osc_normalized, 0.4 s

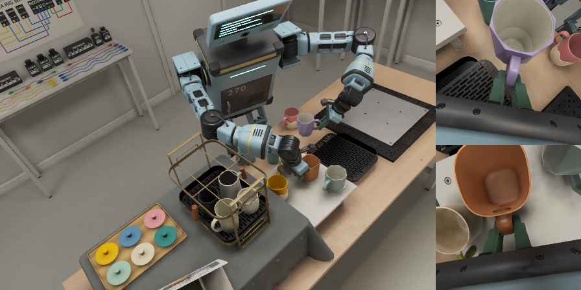R 585 18 165, -7 24 -97, 97 25 0, 18. L 366 247 165, -28 -50 -82, -87 50 -1, 12. Base. Camera 1352 -413 1237, -71 12 -69, 32 93 -16

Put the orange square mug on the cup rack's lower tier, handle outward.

[0.000, 0.000, 0.049, 0.000, 0.000, 0.000, 0.99, 0.000, 0.069, -0.002, 0.000, 0.000, 0.000, 0.99, 0.000, 0.000, 0.000]
